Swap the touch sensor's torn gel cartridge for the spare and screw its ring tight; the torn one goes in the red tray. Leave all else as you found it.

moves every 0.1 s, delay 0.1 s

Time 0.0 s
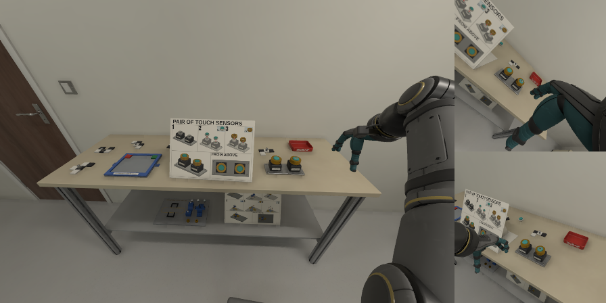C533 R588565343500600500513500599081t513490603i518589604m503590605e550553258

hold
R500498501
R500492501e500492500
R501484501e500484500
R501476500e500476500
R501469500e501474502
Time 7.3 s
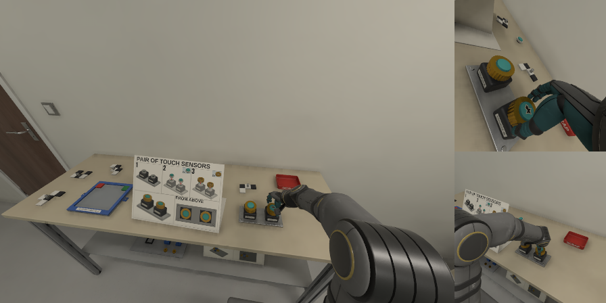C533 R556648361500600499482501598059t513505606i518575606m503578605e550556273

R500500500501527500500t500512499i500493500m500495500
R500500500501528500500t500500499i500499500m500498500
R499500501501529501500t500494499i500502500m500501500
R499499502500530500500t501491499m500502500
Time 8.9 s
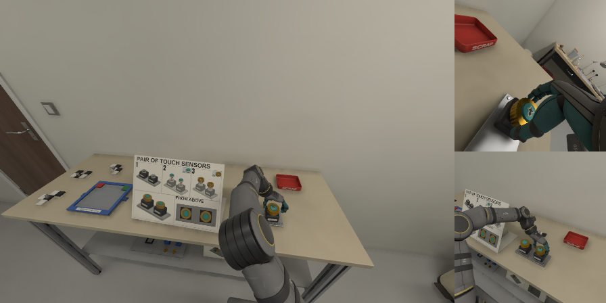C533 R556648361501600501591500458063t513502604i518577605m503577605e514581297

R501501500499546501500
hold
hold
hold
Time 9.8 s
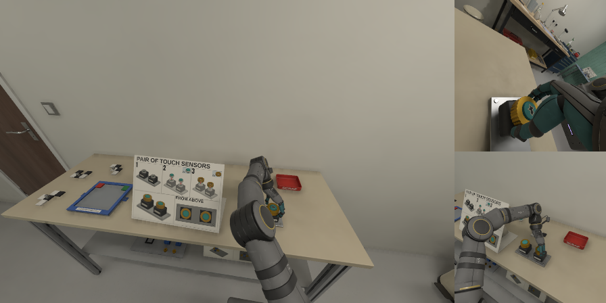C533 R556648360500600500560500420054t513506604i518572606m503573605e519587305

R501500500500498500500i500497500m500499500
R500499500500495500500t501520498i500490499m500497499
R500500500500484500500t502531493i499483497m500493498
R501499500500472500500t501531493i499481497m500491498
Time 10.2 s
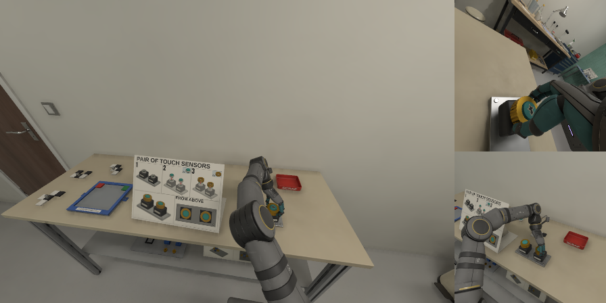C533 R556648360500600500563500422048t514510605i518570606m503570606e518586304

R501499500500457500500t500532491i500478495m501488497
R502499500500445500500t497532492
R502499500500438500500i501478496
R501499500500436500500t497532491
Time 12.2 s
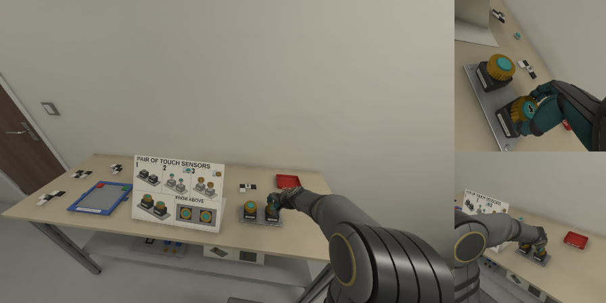C533 R555648360502600499466501594046t514511605i518569606m503570605e553556275

R502499502500439502500
R501499502500437502500t500529493m501489498
R501499502499436502500
R501499502499436501500
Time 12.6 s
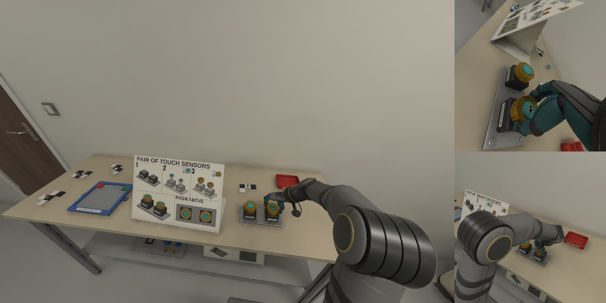C533 R555648360501600501413501548046t514510605i519569606m504569605e562563287

R501499501499436501500
R501499501499436501500
R501499501499436500500
R501499501499438500500
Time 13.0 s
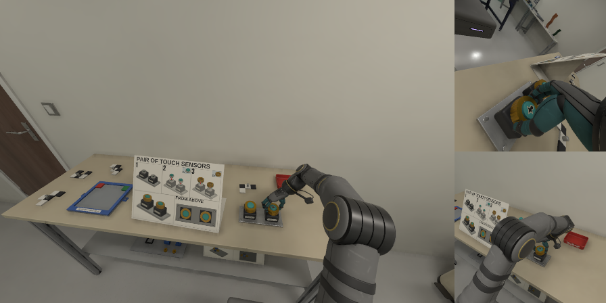C533 R555648360500600500403500474046t514510605i519569606m504569605e565574300

R500499501499454500500
R500499501499475500500
hold
hold
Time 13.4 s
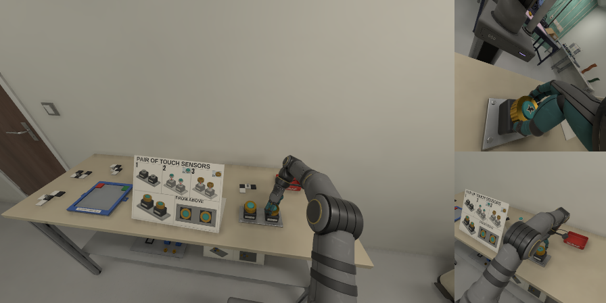C533 R555648360501600500428501431046t514510605i519569606m504569605e564581306

R500499500500500501500
hold
hold
Rt500525495i498484498m500491499
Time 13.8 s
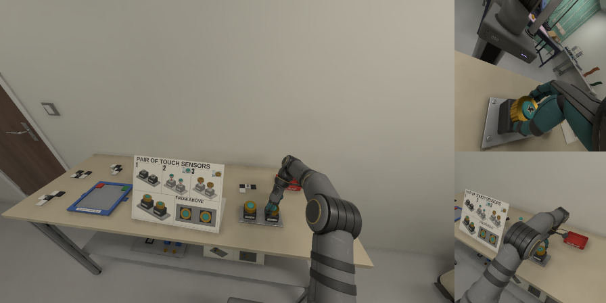C533 R555648360500600500428500430046t514510605i519569606m504569605e564581306

R500499500500503500500t500510499i499493500m500496500
R500499500500508500500t500499500i500501500m500501500
R500499500500516500500t500499500
R501500501500532500500t500499500i500502500m500502500
R501500500500549500500t500499500i500502500m500502500e503475476
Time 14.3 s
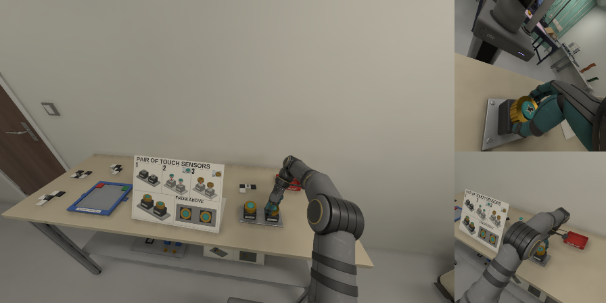C533 R555648360500600500421500439051t513507605i519571606m504571605e565578303

R501499500500561501500t500496500i500504500m500504500
R501498500500565501500t500492500i500508500m500508500
R501499500500566501500t500494500i499506500m500506500
R501499500500566500500i499502500m500502500
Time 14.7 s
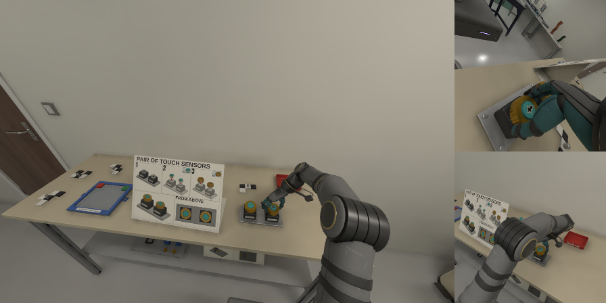C533 R555648360500600500400500504062t513502605i519577606m504577606e564567292

R501499500500566500500t499500500
R501499500500566500500
R501500500500566500500
R501500500501564500500
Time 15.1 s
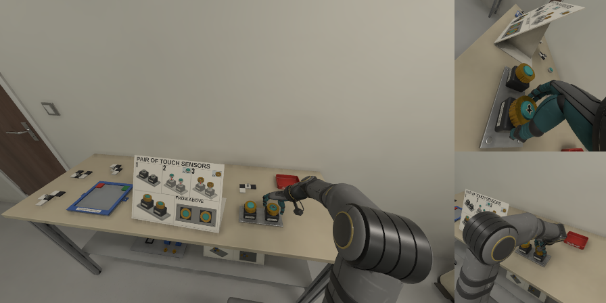C533 R555648361500600499433501574064t513501605i518578606m504577606e557558278

R500499500501553500500
R500499500501540500500
R500499500500531500500
R500500501500527500500
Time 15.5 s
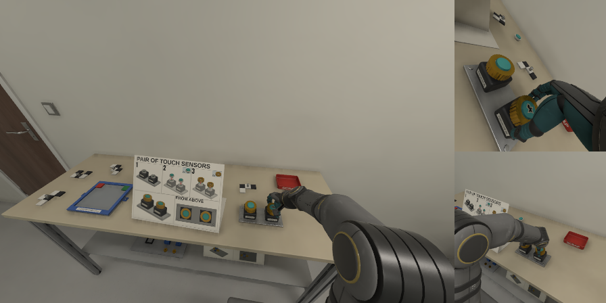C533 R556648360500600499487501599064t513501605i518578606m504577606e551555272

R500500501500527500500
R500500501501527500500
R500499501501528500500
R500499501501528500500
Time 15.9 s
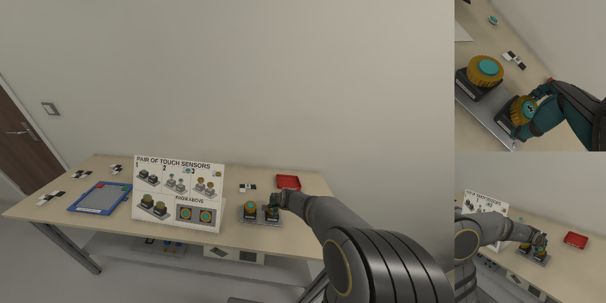C533 R555648360500600499519501598064t513501605i518578606m504577606e545555271

R501499502500528500500e477502504
R501499502500534499500
R501499502500546499500
R501499501500558499500
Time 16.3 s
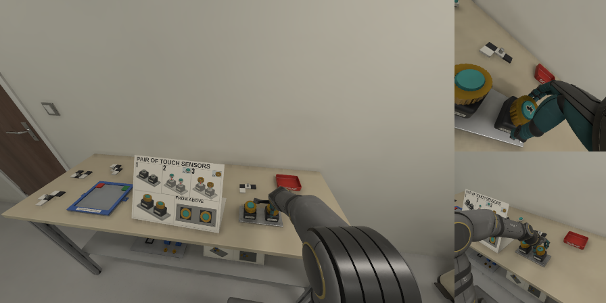C533 R555648360499600499553501585064t513501605i518578606m504577606e536557273

R501499501501564499500
R500500500500566499500
R499501500500566500500
R499501499500566501500
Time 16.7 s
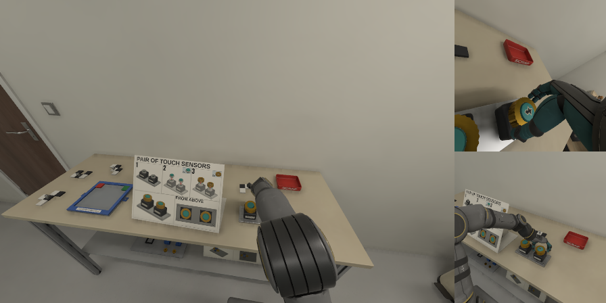C533 R556647361501600501597499526064t513501605i518578606m504577606e523565284

R499502499500566501500
R499502499499566501500
R499502500499566501500
R500502500499556501500
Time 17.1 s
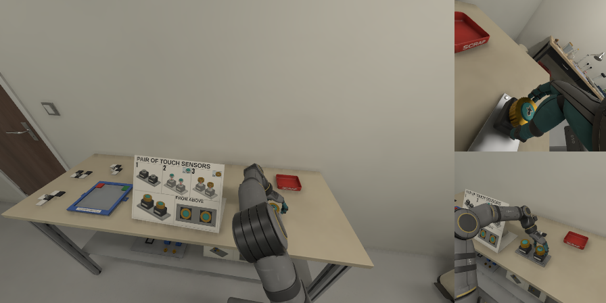C533 R556647360501600501586500450064t513501605i518578606m504577606e520578299

R501501500499535501500
R501501499
hold
hold
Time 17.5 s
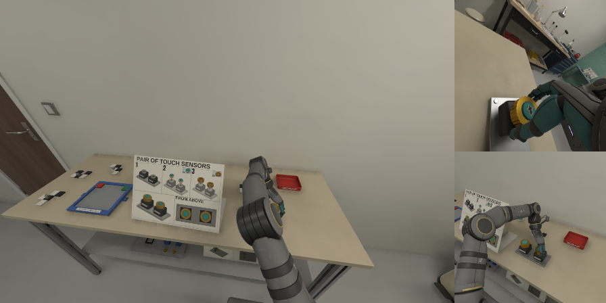C533 R556648360501600500560499420064t513501605i518578606m504577606e523584305

R501500500500500501500
Rt500504500i500497500m500495500
Rt500509500i500492500m500490500
Rt500511500i500490500m500488500
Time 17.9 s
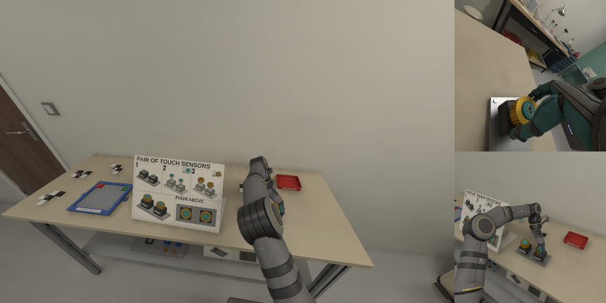C533 R556648360500600500560500420060t513503605i518576606m504575606e523583305

R500500500500499500500t500510500i500490500m499495500
R500500500500498500500t500501500i500502500m500499500
R500500500500497500500t501508500i500498500m500497499
R501500500500492500500t501515498i499493499m500494498
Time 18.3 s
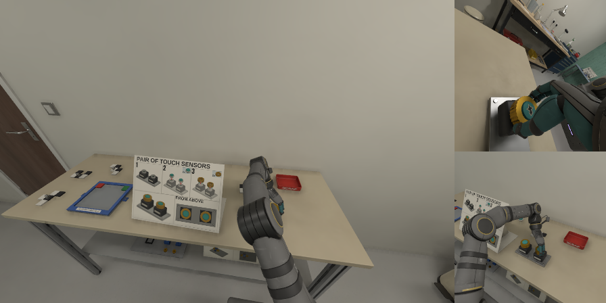C533 R555648360500600500561500420050t513508605i518571606m504570606e523583304

R501500500500480500500t500518498i499489499m500493498
R501499500500466500500t500519497i500488498m500490498
R501499500500451500500t500520497i500488499
R501499500500442500500
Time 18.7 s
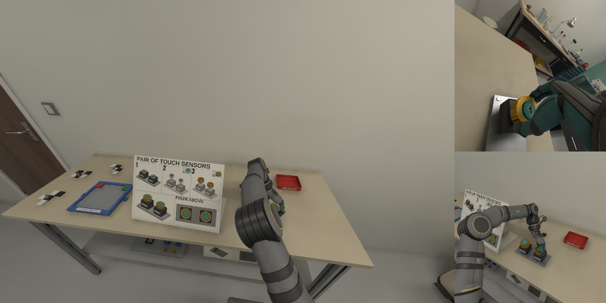C533 R556648360500600500579500439047t513509605i518569605m503569605e520578298

R501499500500438500500
R501499500500437500500
R501499500500436500500
R501499500500436500500
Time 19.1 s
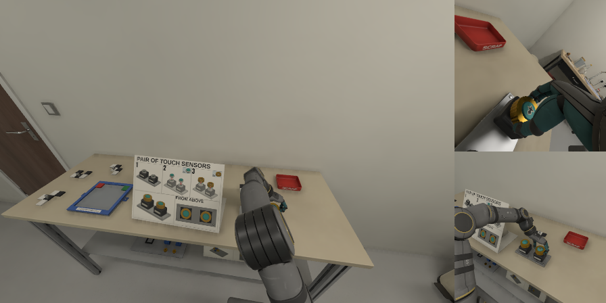C533 R556648360500600500600500508047t513509605i518568606m503568605e523565284

R501499500500436500500
R500499500500439500500
R500499500501445500500t499521497
R500500500500451501500
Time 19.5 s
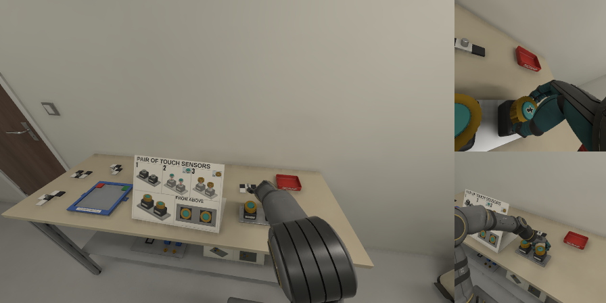C533 R555648360500600499567500574047t514509605i518569606m503568605e536557274

R501500500500458501500
R502499500500465500500
R502499500501470500500
R502499500500473500500
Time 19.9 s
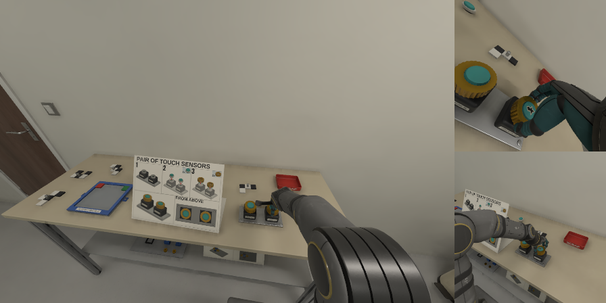C533 R555648360500600499523501597047t512509605i518569606m503569605e545555271

R502499500500473501500
R502500500500469501500
R502500501500463501500t498519496m501490498e523504509
R501499501500457502500
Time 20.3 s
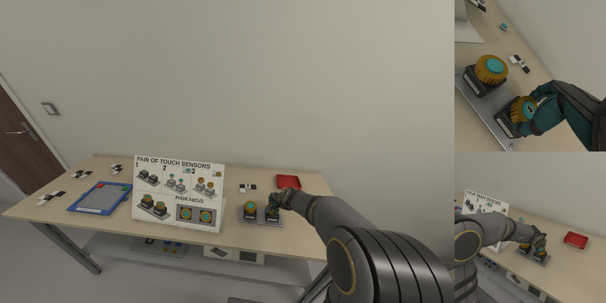C533 R555648360502600499489501599047t513510605i518570606m503569605e551555272

R501499501500450502500
R501499501500443502500
R501499501500438502500
R502499501499436502500
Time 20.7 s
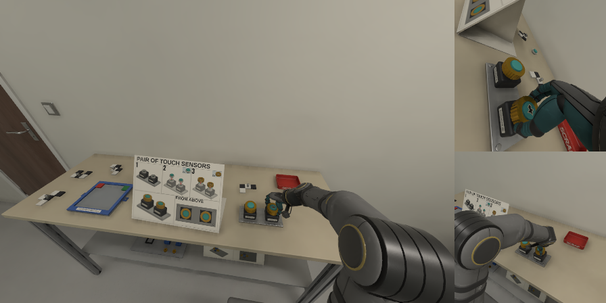C533 R555648360502600500434501575047t512509604i518569606m504569605e560559280

R502499501499436502500
R502499501499436501500
R502499501499437501500
R501499501499437500500
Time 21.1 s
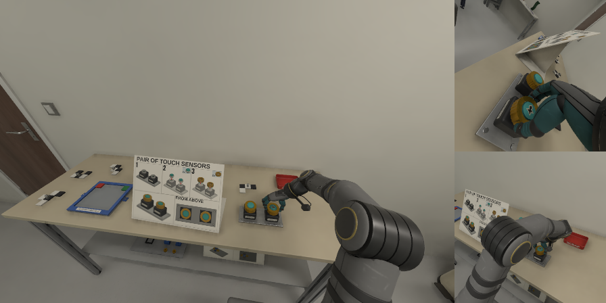C533 R555648360500600501400500508047t512509604i518569606m504569605e568569293

R501499501499437500500
R501499501499440500500
R501499501499457500500
R501499501
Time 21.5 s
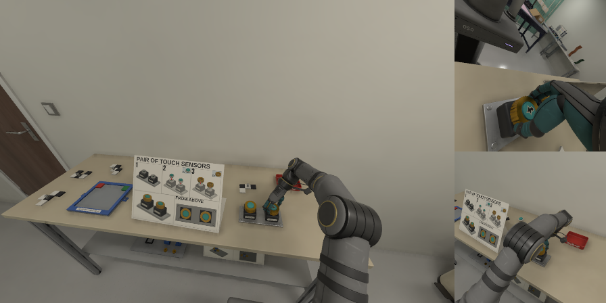C533 R555648360500600501421500439047t512509604i518569606m504569605e567580304

hold
hold
Rt500520497
Rt500515499i499492499m500493499
Rt500505500i500497500m500498500
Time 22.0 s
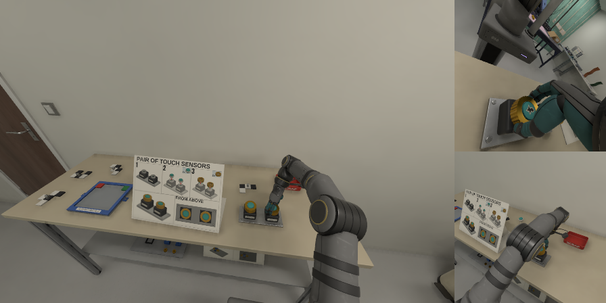C533 R555648360500600500429500430048t512509604i518569606m504569605e566581305

R501499501500503500500t500499500i500501500m500501500
R501499501500508500500t500499500i500501500m500501500
R501499500500516500500t500498500i500502500m500502500
R501499500500533501500t500498500i500502500m500502500
R500500500500549501500t500494500i500505500m500505500
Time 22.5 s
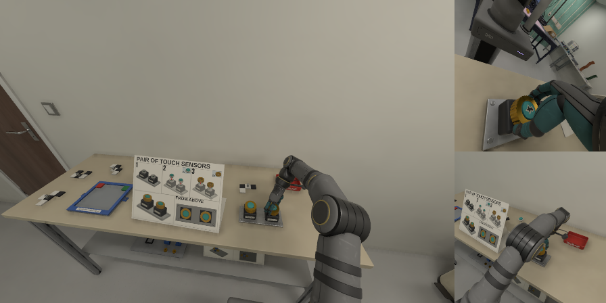C533 R555648360501600500418501443053t512507604i518572606m504572605e568579303

R501499500500561501500t500494500i500506500m500506500
R500499500500565501500t500496500i500504500m500504500
R501499500500567501500
R501499500500567501500
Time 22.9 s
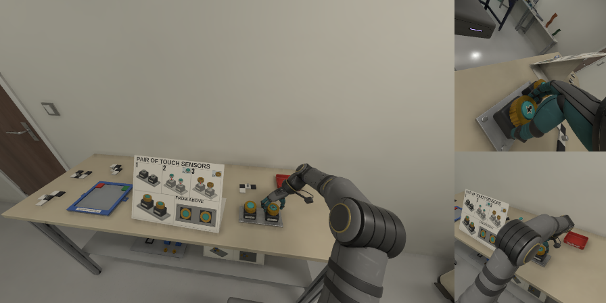C533 R555648360500600500401500513063t512501604i518577606m504577605e568568291

R501499500500567501500
R500499500500566500500
R501500500500566500500
R501500500500564500500
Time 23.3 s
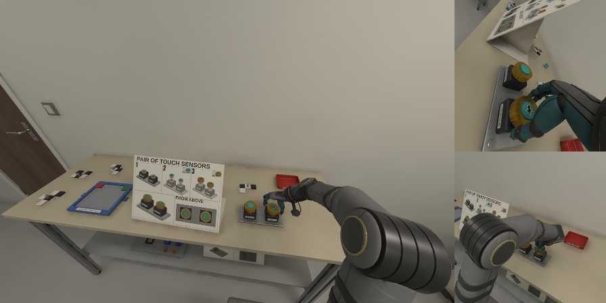C533 R555648360500600499440501580063t512501604i518577606m504577605e559558278

R501500500500553500500
R500499500501540500500
R500499501501530500500
R500499501501527500500
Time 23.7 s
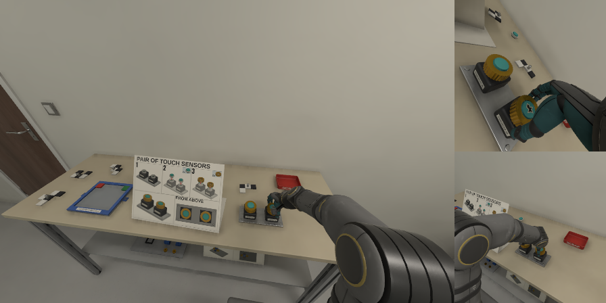C533 R556648360500600499491501600063t512501604i518577606m504577605e552555272

R500499501500526500500
R499499500500527500500
R500499501500527500500e480500501
R501500501501528500500
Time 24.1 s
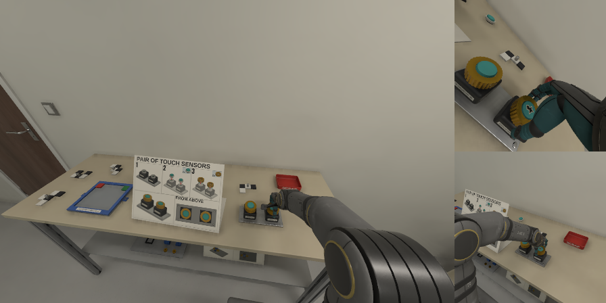C533 R555648360500600499522501598063t512501604i518577606m504577605e546555271

R501499501501528500500
R501499501501532500500
R501499501500543500500
R501499502500555499500
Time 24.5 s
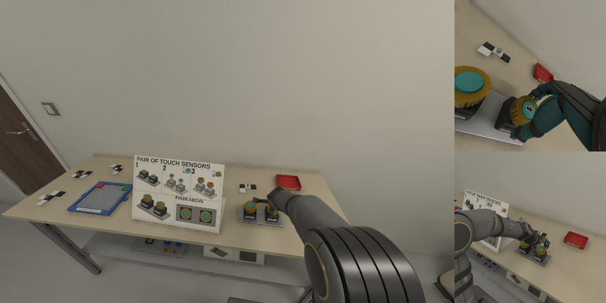C533 R555648360499600500557501582063t512501604i518577606m504577605e540556273

R501499502500563499500
R500500501500566499500
R500501499500567500500
R499501499500566500500
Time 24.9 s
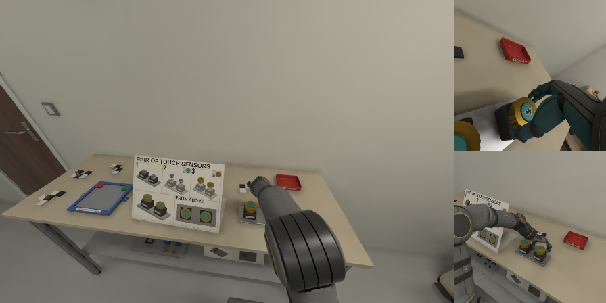C533 R556647361500600501598500520063t512501604i518577606m504577605e528563283

R499501499500566501500
R499501500499566501500
R500501500499566501500
R500502500499559501500
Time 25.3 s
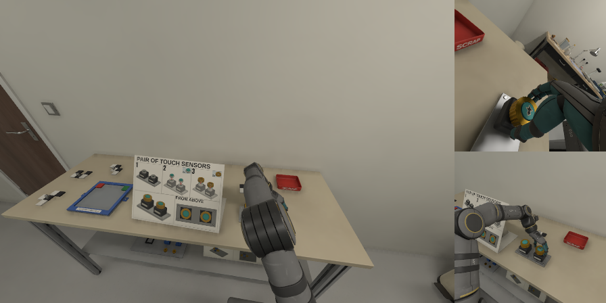C533 R556647360501600501583500444063t512501604i518577606m504577605e524576298

R501501500499539501500
R501501499
R501500499500505501500
hold
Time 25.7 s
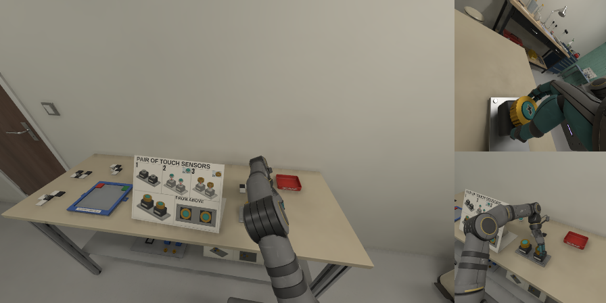C533 R555648360501600500560499420063t512501604i518577606m504577605e526581305

hold
Rt500504500i499498500m500496500
Rt500510500i499492500m500491500
R501500500500499500500t500512500i500490500m500488500
Rt500511500i500490500m500493500
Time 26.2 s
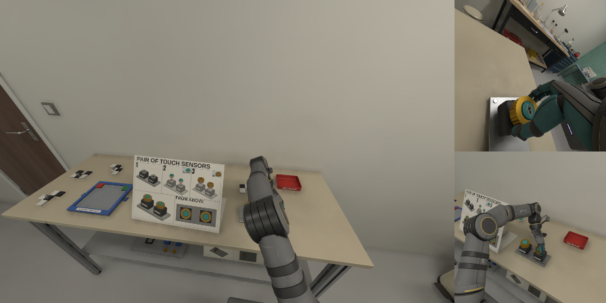C533 R556648360500600500560500420050t512508605i518571606m504570606e526581305

R501500500500498500500t501500500i500501500m500500499
R501500501500495500500t501508500i500498500m500498499
R501500501500485500500t501515498i500493499m500495499
R501499500500472500500t501520497i500489499m500493499
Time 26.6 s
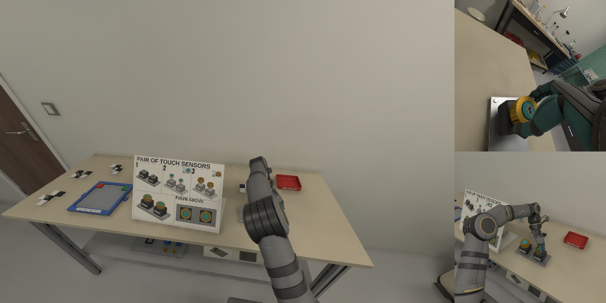C533 R556648360500600500565500424048t513509605i518570606m503570605e526581304

R501499500500456500500i500489499
R501499500500445500500t501520497i499487499m500491499
R501499500500439500500
R501499500500437500500
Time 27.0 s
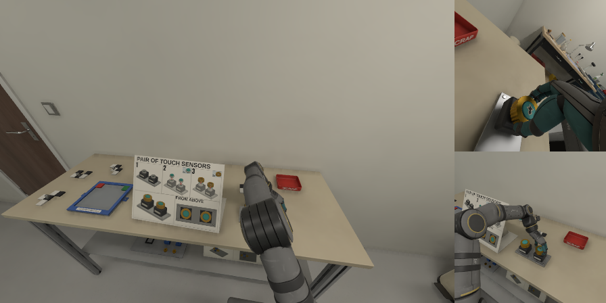C533 R556648360500600500596500472047t513509605i517570606m503569605e524571293

R501499500500436500500
R501499500500436500500
R501499500500437500500
R501499500500438500500
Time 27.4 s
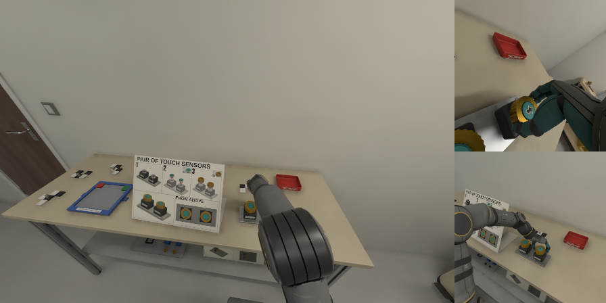C533 R556648360500600500588500547047t513509605i517569606m503568605e531560279

R501499500500443501500
R500500500500449501500t499521496m501493498
R500500500500456501500
R501500500501463500500
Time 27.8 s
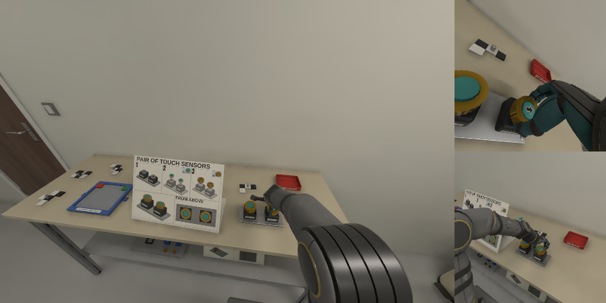C533 R555648360500600499543501590047t512510604i517570606m503569605e542556272

R502499501501468500500
R502499501500472500500
R502499501500473500500
R502500501500471500500
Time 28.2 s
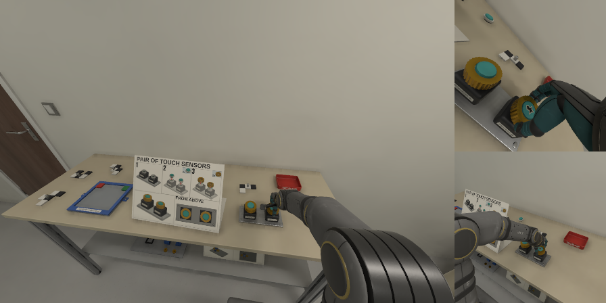C533 R555648360501600500508500600047t513510604i517570606m503569605e548555271

R501500501500465501500e522503506
R501499501500461501500
R501499501500455502500t499519497i500487498m501491499
R500499501500447501500
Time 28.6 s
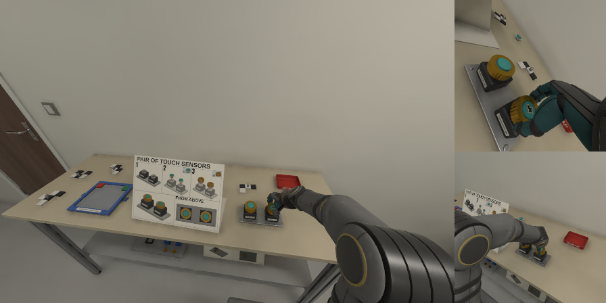C533 R555648360501600500465501594047t513510604i517570606m503569605e555556273

R500499501500440501500
R501499501500437501500
R501499501499436501500
R501499500499436501500
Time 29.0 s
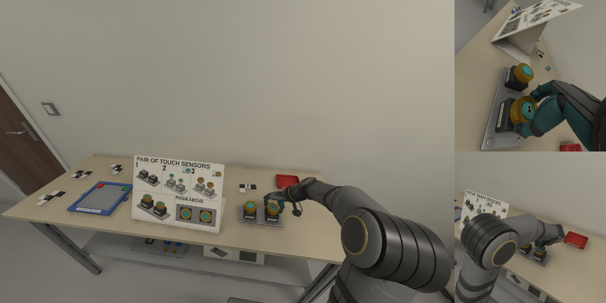C533 R555648360501600501412500547047t512509604i518569605m504568605e564562284

R501499500499436501500
R501499500499436500500
R501499500499436500500
R501499500499436500500
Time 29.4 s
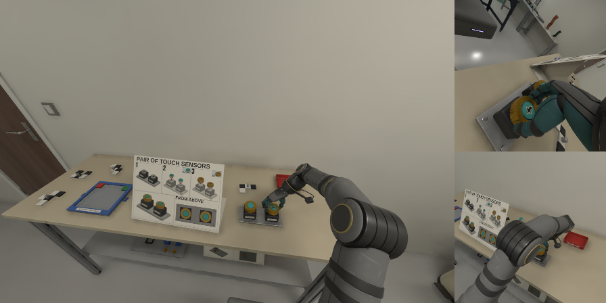C533 R555647360500600501404500473047t512509604i518569605m504568605e569574297

R502499500499446500500
R501499500499465499500
hold
hold
